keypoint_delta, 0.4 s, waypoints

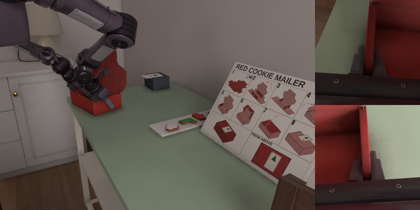R -223 446 1130, 42 82 39, 68 0 -73, 9. L -372 446 1292, 42 82 39, 68 0 -73, 10. Base. Camera 475, 0 37 93, 100 0 0

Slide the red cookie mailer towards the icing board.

R551494493506498497495498511 L549493492494497510507497495 B500500500
